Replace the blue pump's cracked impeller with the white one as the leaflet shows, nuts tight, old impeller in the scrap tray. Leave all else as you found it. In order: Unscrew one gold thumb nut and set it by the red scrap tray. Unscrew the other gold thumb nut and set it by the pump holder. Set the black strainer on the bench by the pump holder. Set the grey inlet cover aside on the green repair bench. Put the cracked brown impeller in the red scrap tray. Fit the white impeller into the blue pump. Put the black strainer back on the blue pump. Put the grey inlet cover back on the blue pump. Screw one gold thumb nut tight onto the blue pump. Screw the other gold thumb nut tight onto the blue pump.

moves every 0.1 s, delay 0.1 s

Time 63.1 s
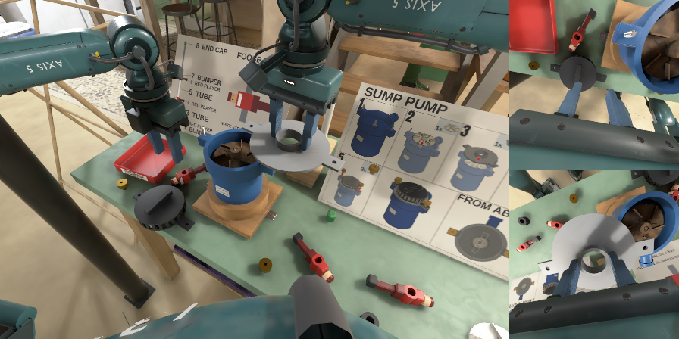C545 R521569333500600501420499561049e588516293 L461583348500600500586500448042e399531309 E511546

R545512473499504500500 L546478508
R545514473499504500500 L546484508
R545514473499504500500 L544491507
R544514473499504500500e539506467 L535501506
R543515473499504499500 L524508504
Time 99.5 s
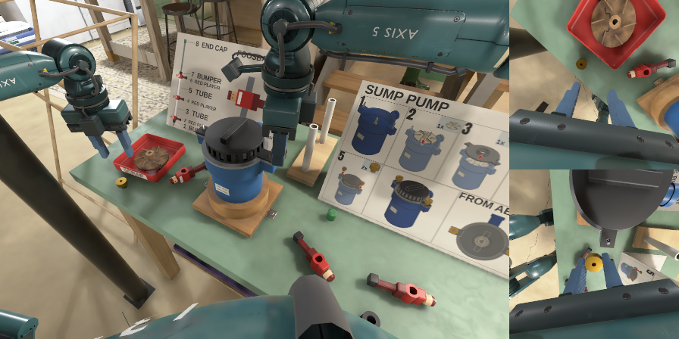C545 R512573336499600500514500599027e577519298 L417603361500600500599500511046e384539294 E511546

R503495517500483499500 L481535502500489500500
R503503513500484499500 L491527501500490500500
R501504507501490500500 L497515501500494500500
hold
hold
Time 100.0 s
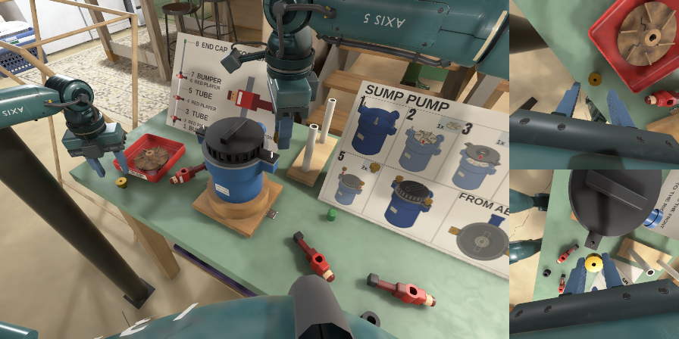C545 R513573341500600500491500600027e575520298 L411615361500600499597500525046e384543294 E511546

R500500500500500500500
hold
L500504500
L500512502
L500520503
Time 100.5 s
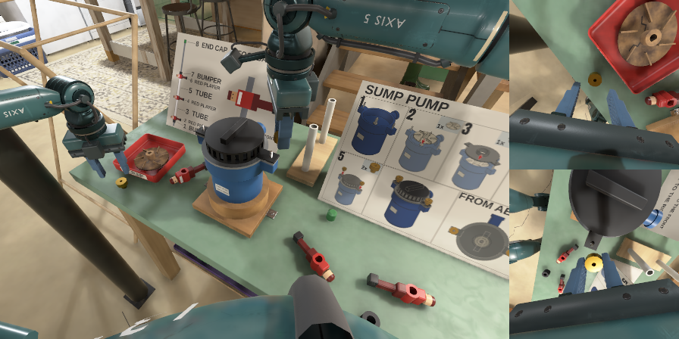C545 R513573341500600500491500600027e575520299 L411617362500600499597500525046e384544295 E511546

L500523502
L500521500
L500516500
L500510500
hold
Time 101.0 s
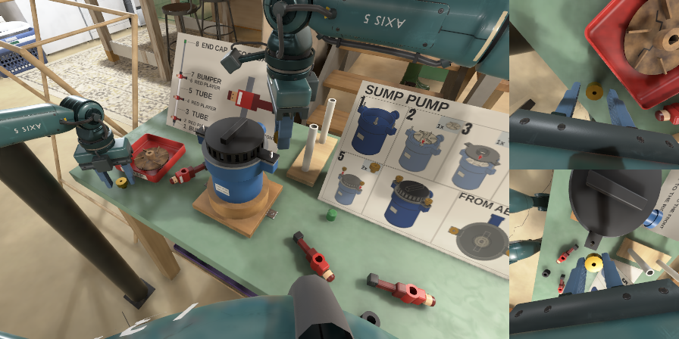C545 R513573341500600500491500600027e575520299 L411627362500600499597500525046e386547296 E511546

hold
L500500500501500500460
L500500500500500500460
L500500500500500500460
L500500500500500500465
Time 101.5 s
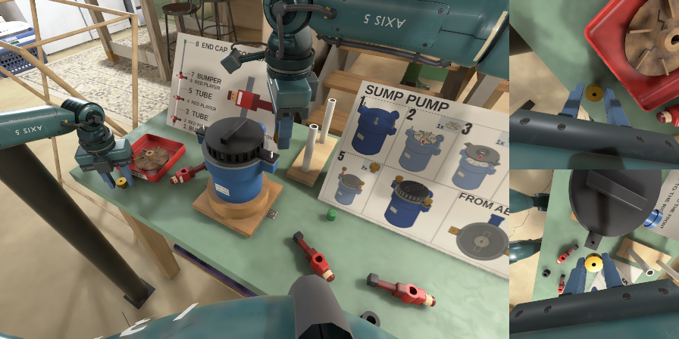C545 R513573341500600500491500600027e575520299 L411627362500600500597500525028e386547296 E511546

hold
hold
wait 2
L500488500
L501474500500499500500
L508464500500496500500
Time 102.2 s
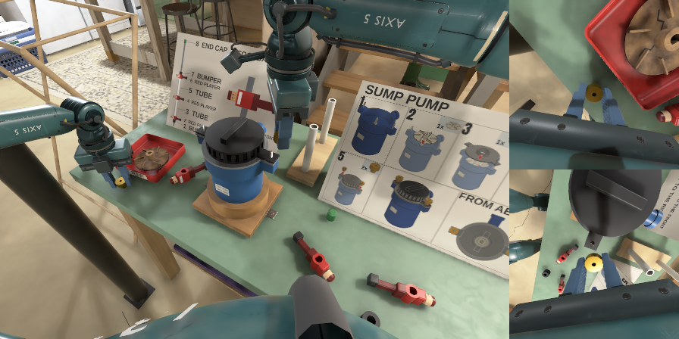C545 R513573341500600500491500600027e575520298 L411624362500600500597500525027e385545295 E511546

L517460500500493500500
L528460500500491500500e504486507
L536463499500489500500
L540466499500488500500
L540468499499487500500
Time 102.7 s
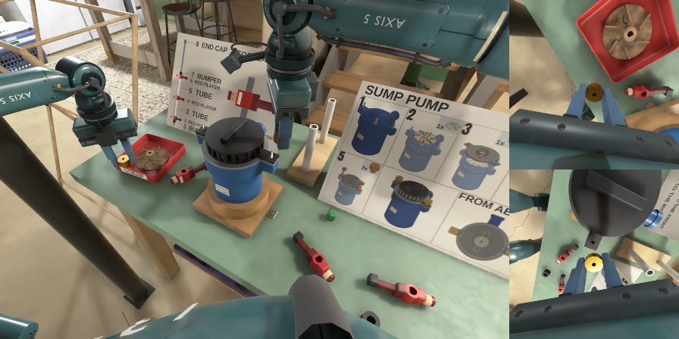C545 R513573341500600500491500600027e575520299 L425603362500600501591500541027e387539298 E511546

L541468499499488500500
L542469499500488500500
L543470499500488500500
L543471498500487500500
L543472499500487500500
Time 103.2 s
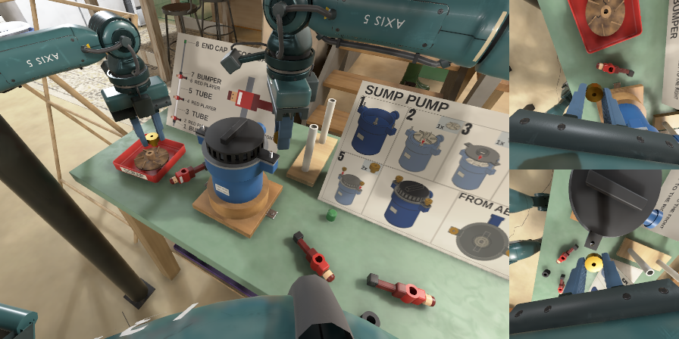C545 R513573341500600500491500600027e575520299 L448585361500600500579500561027e398534308 E511546

L544473499500488500500e528484518
L544475499500488500500
L541480498500488500500
L533490499500488500500
L525498500500488500500
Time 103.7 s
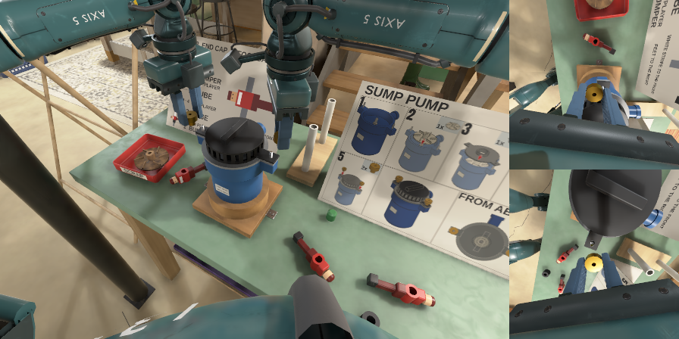C545 R513573341500600500491500600027e574520299 L472573360500600500562500578027e413527317 E511546

L513501499500493500500
L504501499500498499500
L500500500
hold
L499500501
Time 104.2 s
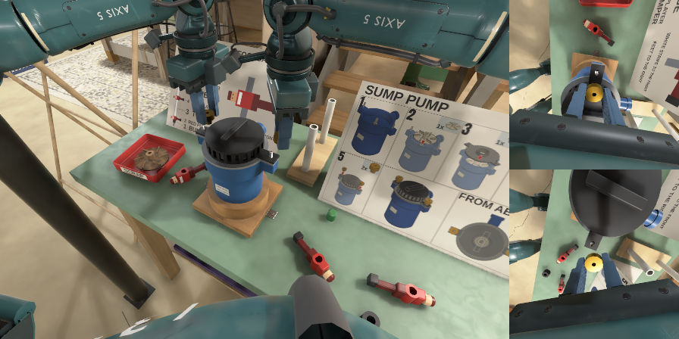C545 R513573341500600500491500600027e575520299 L477573360500600500555500583027e415527318 E511546

R494500500 L495500503
R488501500 L490501506
R488504499 L490504506
R492506500 L493507504
R497506500 L497506502
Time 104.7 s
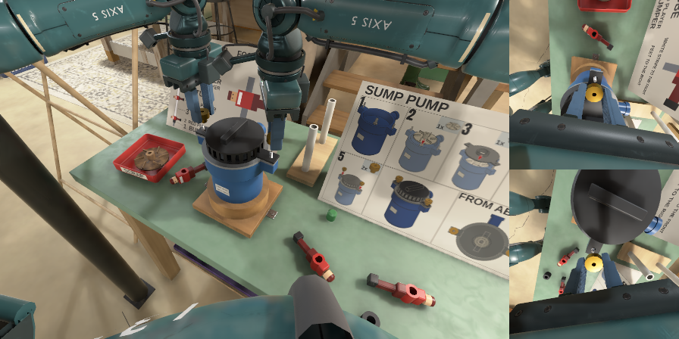C545 R509574341500600500491500600027e571521299 L473574362500600500555500583027e414528317 E511546

R499505500 L499504501
R500505500 L500505500
R500507500 L500507500
R500508500 L500508500
R500510500 L500507500
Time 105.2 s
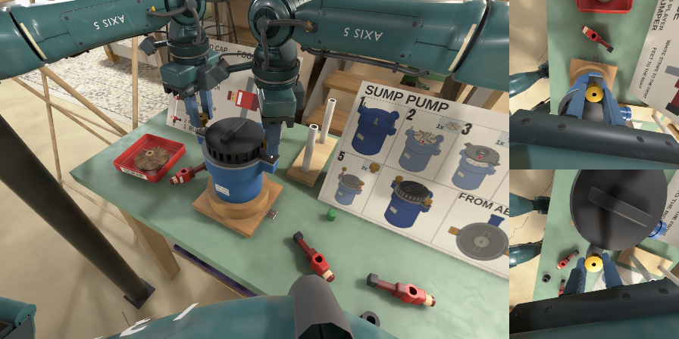C545 R508577342500600501491499600027e571522300 L473577363500600500555500583027e413530317 E511546

R500511500 L500505500
hold
hold
R501507501
R501505503
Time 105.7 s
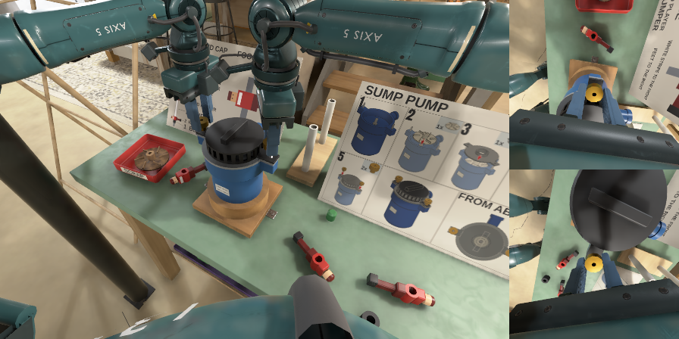C545 R508577342500600501491499600027e571522300 L472579363500600500555499583027e413530318 E511546

R499504503
R498504501
R498504499
R498504497
R499504496
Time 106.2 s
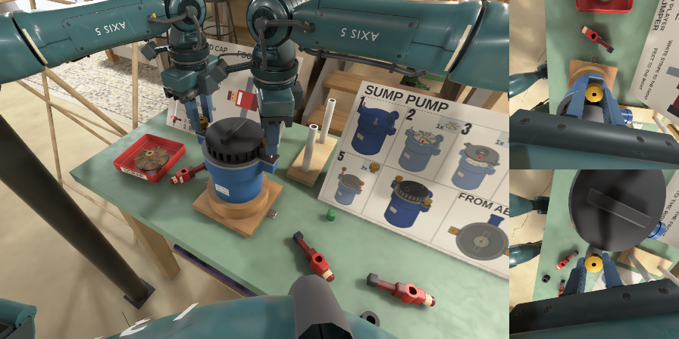C545 R508577342500600501492499600027e570522300 L472579363500600500555500583027e413530317 E511546

R501504495
R504504497
R505504500
R505504502
R503504504
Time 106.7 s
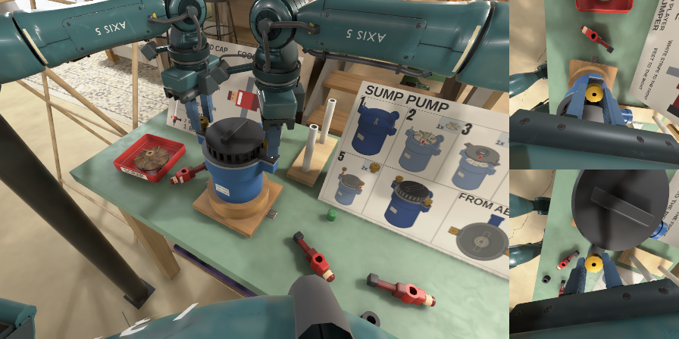C545 R509577341499600501491499600027e572522300 L473579363500600500555499583027e413530317 E511546

R500502503
R499500503
R499503502
R499505500
R499505500
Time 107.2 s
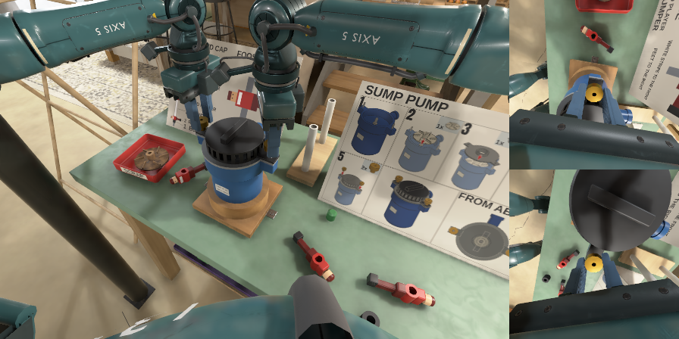C545 R508579341500600500491500600027e571523300 L472579363500600500555500583027e413530317 E511546

hold
hold
R499501500 L501502500
R499502500500503501500 L501503500500504500500
R499502500500523501500 L501503500500523500500
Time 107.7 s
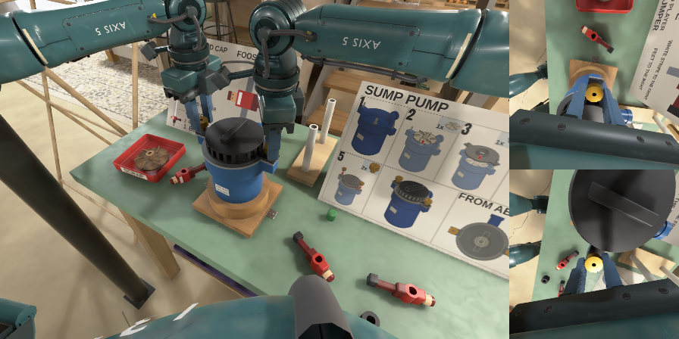C545 R509579341500600500493500600027e571523300 L472579363500600500557499582027e413530317 E511546

R499502500500544500500 L501503500499544500500
R499502500500553500500 L501503500499553500500
R499502501500555500500 L501503500500555500500
R499502501500555500500e498492498 L501503500500556500500
R499502501501555500500 L502503500499556500500
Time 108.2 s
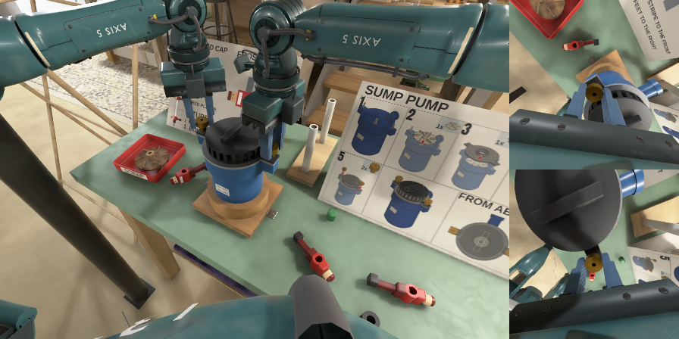C545 R509579341500600499577500564027e571521300 L472579363500600500600500502027e413531318 E511546

R500502501501555500500 L502502500499555500500e501499500
R500502501501556500500 L502502500499556499500
R500502501501555500500 L502502500499556499500
R500502501500555500500 L502502500499556499500
R501502502500556500500 L503502500499556499500
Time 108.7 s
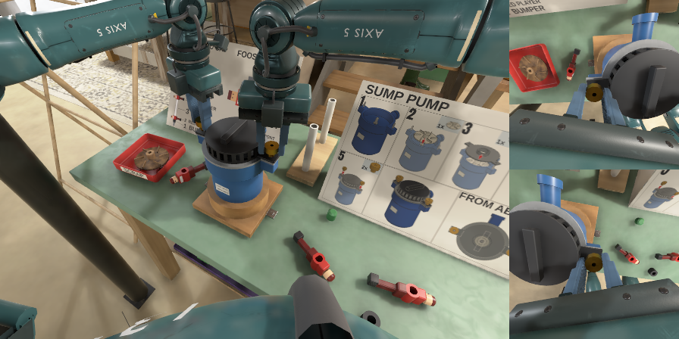C545 R508579341500600500594500466026e570517299 L472578363499600500552501415027e413531318 E511546

R501502502501556500500 L503502499499556499500
R501502502501556500500e496488497 L503502499499556499500
R502502502500556500500 L503502499499556499500
R502502502500556500500 L503502499498556499500
R502501501500552500500 L503501499498552499500
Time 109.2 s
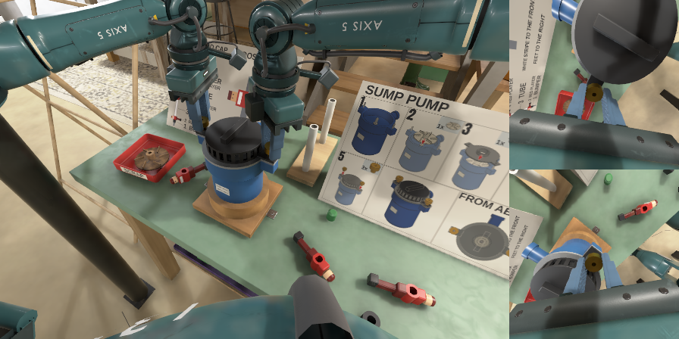C545 R508579341500600500518500402026e568511297 L472579363499600501452501412027e413533318 E511546

R502497501500533500500 L503498498499533499500
R502493501 L503494498499512500500
L503493498
R503492501501501500500
hold
hold
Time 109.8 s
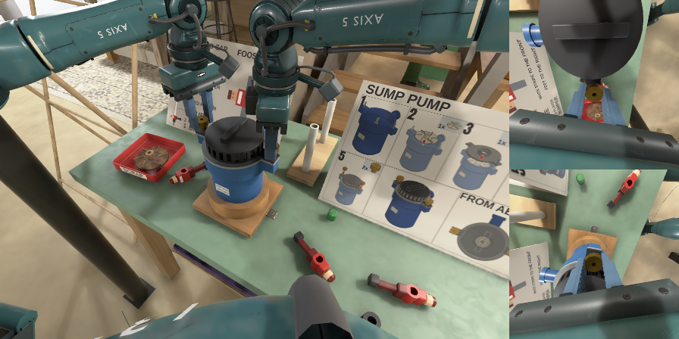C546 R508579340499600499489499401026e568510296 L472578363499600500429500429027e413533317 E511546

R502487500501493499510 L502488499500492500510e502491500
R501482500501482499500 L502483499500482500509
R501487499500466500500 L502483499500466500500
R500499500499453500500 L500498500500453500500
R499502501500447500500 L499502502500447500500
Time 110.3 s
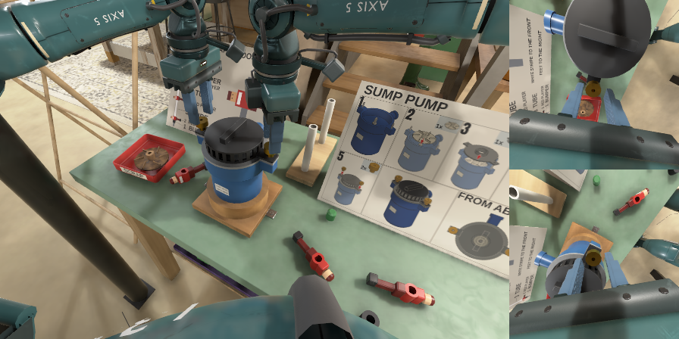C545 R508574341500600500537500407036e568511297 L473574363500600500471500404036e414530318 E511546

R500500500500446500500 L499501500500446500500
R500500499500446500500 L500499499500445500500
R500500500500446500500 L500500500500446501500
R500500500500445500500 L500501501500446501500e501496500
R500500500500446500500 L500500500500446500500
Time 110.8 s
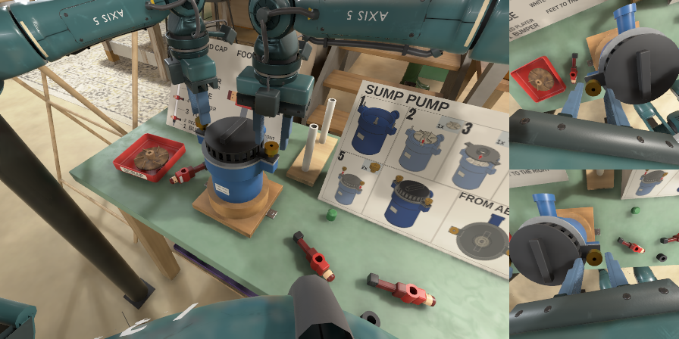C545 R508574341500600500599500485036e570515298 L473574363500600500567500426036e414529317 E511546

R499501500500446500500 L500499500501446500500
R499500500500446500500 L500500500500446501500
R500500500500446500500 L500500500500446501500
R500500500500446500500 L500500500500446501500
R500500499500446500500 L500500500500446500500e499496499
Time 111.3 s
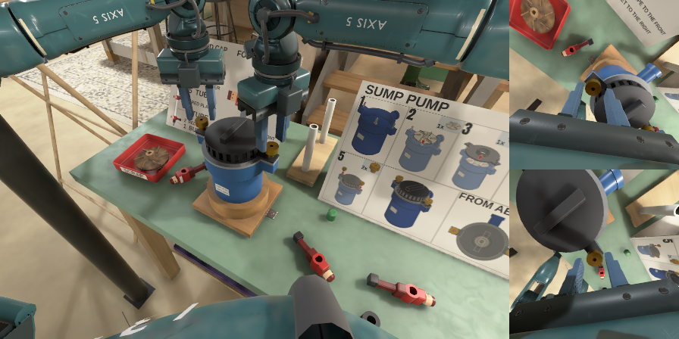C545 R508574341500600500555500583036e570520299 L473574363500600500595500531036e414528317 E511546

R500501500500448500500 L500501500500448500500
R500508500500461500500 L500507500500461501500
R500514500500474500496 L500514500500474501496
R500511500500480500500 L500512500500480500500
R500505500500486500468 L500505500500486500464
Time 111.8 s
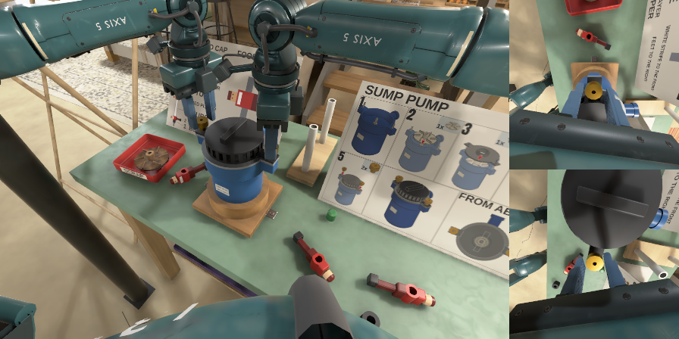C545 R508579341500600500501500600032e571524300 L473578363500600500563500578032e413529317 E511546

R500502500500512500500 L500501500500512500500
R500501500500541500500e498493499 L500501500500540500500
R500501500500553500500 L500501500500553499500
R500501500500555500500 L501501500500555499500
R500501499500555500500 L501500501500555499500
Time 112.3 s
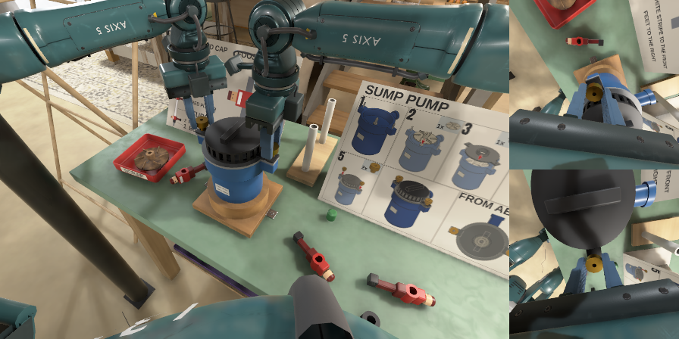C545 R508579341500600500563500578026e571521300 L472579363500600500598500522026e413530317 E511546

R500501499500554500500 L501500501500555499500e500499500
R500501499500555500500 L501500501500555499500
R500501499500555500500 L502500501500555499500
R500501499500554500500 L502500500500555499500
R499501499500554500500 L502500500499555499500
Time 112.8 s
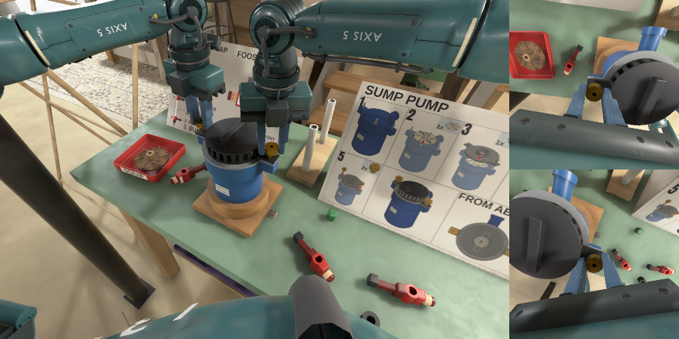C545 R508579341500600500599500486026e570519299 L472579363499600500569501427026e413531317 E511546

R499501499500556500500 L502500500499556499500
R499501500500555500500e496489497 L502500500499555498500
R499501500500555500500 L503500500499555498500
R499500500501554500500 L503500500499555499500
R499500500501555500500 L503500499499555499500e502499501
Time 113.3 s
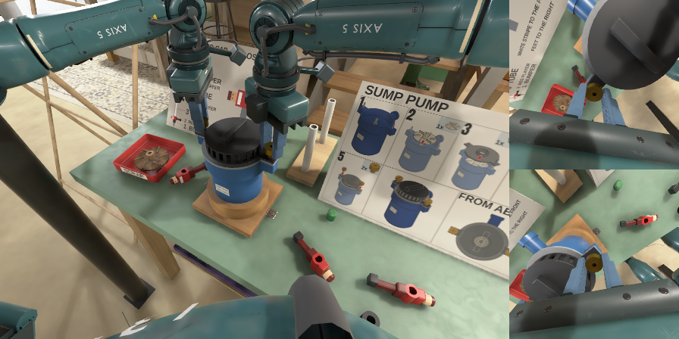C545 R508579341500600500536500407026e569513298 L472579363499600501471500404026e413532318 E511546

R499500500500551500500 L502500499499551499500
R499500500500531500500 L502500499499532499500
R499500500501510500500 L502500499499511500500
hold
hold
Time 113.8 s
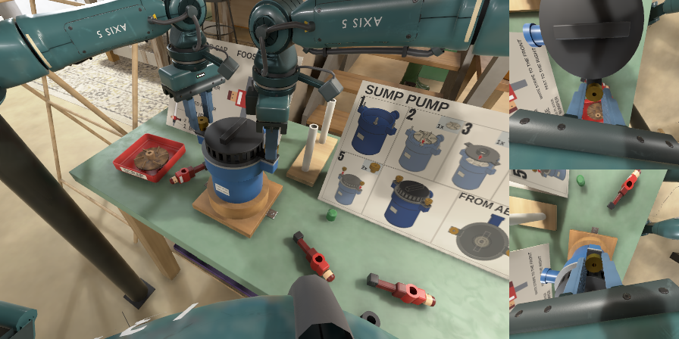C545 R508579341500600500488500401026e568511297 L472579363500600501429500430026e413532317 E511546

R499492500500491500510 L502492499499492500510
R499485500500481500500 L502484499499481500500
R500485500501466500500 L501487499500465500500
R500495500500452500500 L500496500500452500500
R500501501500447500500 L500501501500447500500
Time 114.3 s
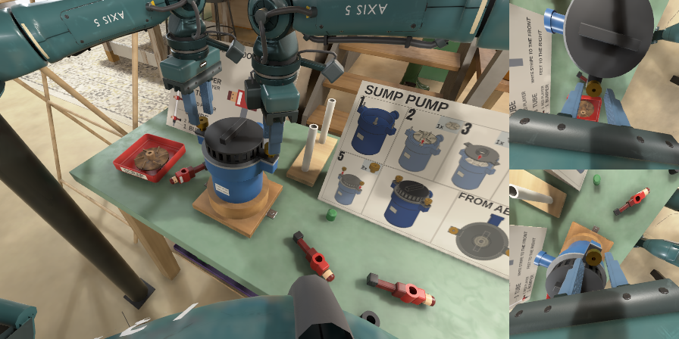C545 R508575341500600500546500411036e568512297 L473574363500600500481500402036e414530318 E511546

R500501501500446500500 L500500500500446501500e501496500
R501500499500446500500 L500499499500446501500
R500500500500446500500 L500500500500446500500
R500500500500446500500 L499501500500446500500
R499501500500447500500 L499500500500447501500
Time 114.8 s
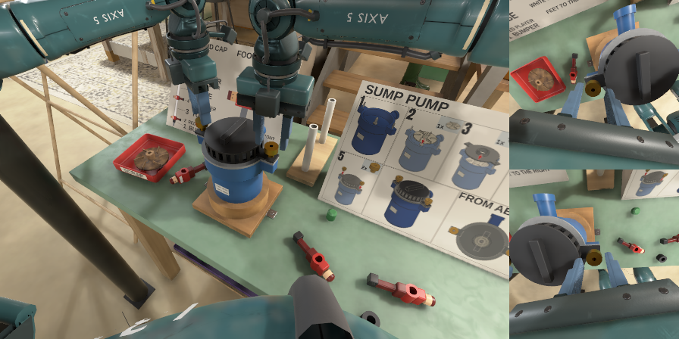C545 R508575341500600500599500484036e570516298 L473574363500600500568500426036e414529317 E511546

R500500500500446500500 L500500500501446501500e501495500
R500500500500446499500 L500500500501446501500
R500500500500446500500 L500500500500446500500
R500500499500446500500 L500500500500446500500
R500500500500446500500 L500500500500446500500
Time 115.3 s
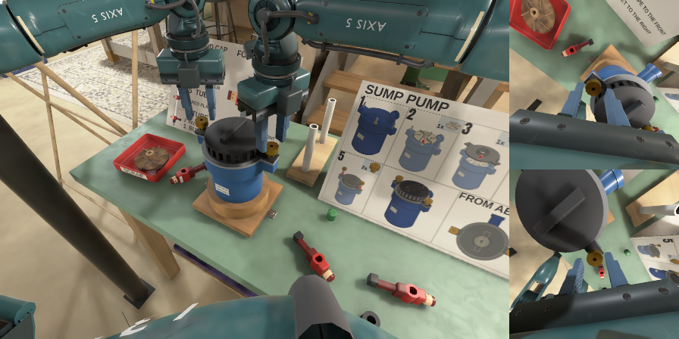C545 R508574341500600500564500577036e571520299 L473574363500600500598500520036e414528317 E511546

R500502500500448500500 L500501500500448500500
R500508500500461500500 L500508500500461501500
R500513500500474500496 L500513500500474501496
R500511500500480500500 L500511500500480500500
R500506500500486499464 L500506500500486500468
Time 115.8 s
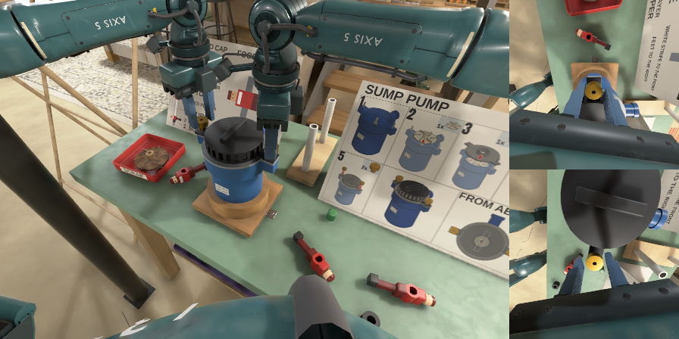C545 R508579341500600500501500600036e571524300 L472578363500600500563500578032e413529317 E511546

R500502500500512500500 L500502499500512500500e500498500
R500500500500540500500 L501501500500540500500
R501500501500553500500e499491498 L501501500500553499500
R500500500500555500500 L501501500500555499500
R500500499500555500500 L501501500500555500500
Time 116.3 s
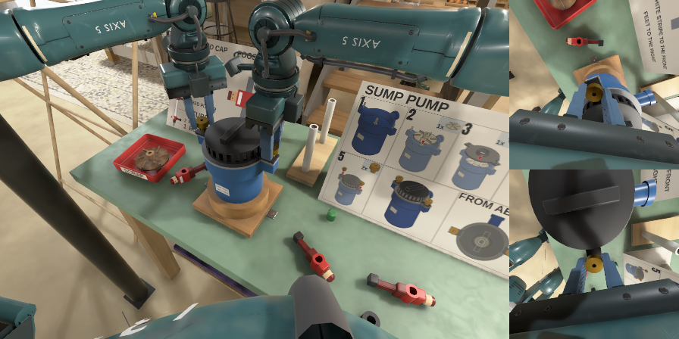C545 R508579341500600500563500578027e571522300 L472579363500600500597500523026e413529317 E511546

R500500499500554500500 L501501500500556499500
R500500499500554500500 L501501500500555499500
R500500499500554500500 L501501500500555500500e500500500
R500500499500554500500 L501500500499555499500
R499500499500554500500 L501500500499555499500
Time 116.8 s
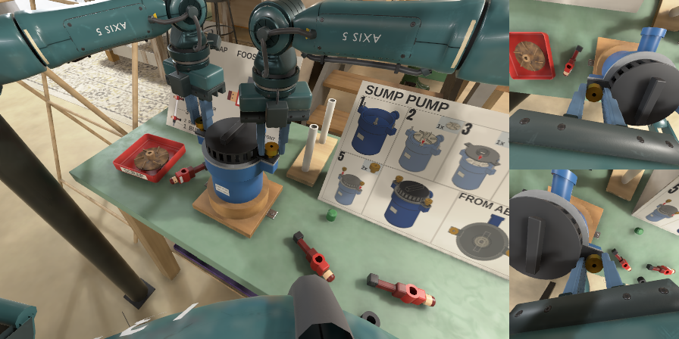C545 R508579341500600500599500486027e570519299 L472579363500600500569500428026e413531317 E511546

R499500501501556500500 L501500499500556499500
R500500502501556500500 L501500499499556499500
R501500502501555500500 L501500499499555499500
R501500502501555500500 L501500500499555499500
R501499501501555500500 L501500500499555500500e501498500
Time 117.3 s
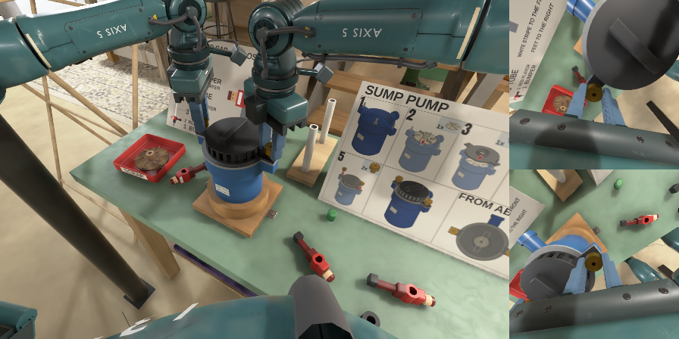C545 R508579341500600500537500407026e569515298 L472579363500600500471500404026e413532318 E511546

R502499501500552500500e496489497 L501500500499551500500
R502499500500532500500 L501500500499531500500
L501500500499511500500
R502499500
R502499500500500499500
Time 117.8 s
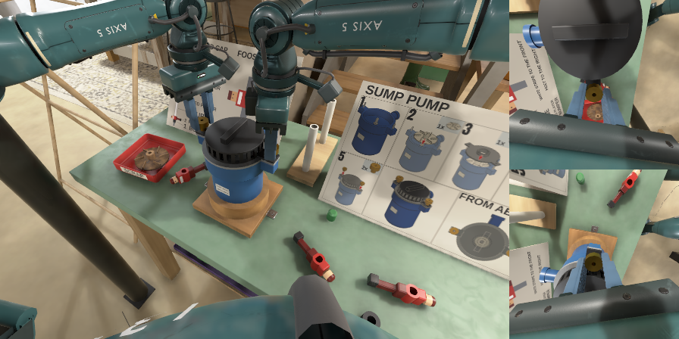C545 R508579341499600500489500401026e568512297 L472579363500600500429500430026e413531317 E511546

hold
R502498500500499500510 L501499500500498500510
R502491500500492500500 L501492500500491500500
R500485500500481500500 L501485500500481500500
R499488500500466499500 L500488500500466500500
R499496500500453499500 L500496500500453500500
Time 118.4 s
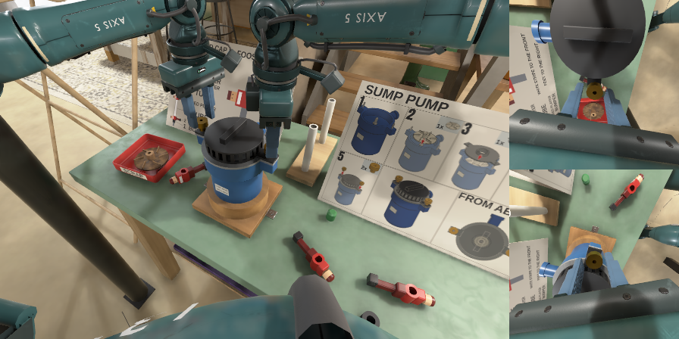C545 R508575341499600500509500400036e568512297 L473575363500600500445500416036e413529317 E511546

R500501500500447500500 L500500500499447501500
R501501500500446500500 L500500500500446501500
R500500500500446500500 L500500500500446501500
R499500500500446500500 L499500500500446500500
R500500500500446500500 L499500500501446500500e499495499
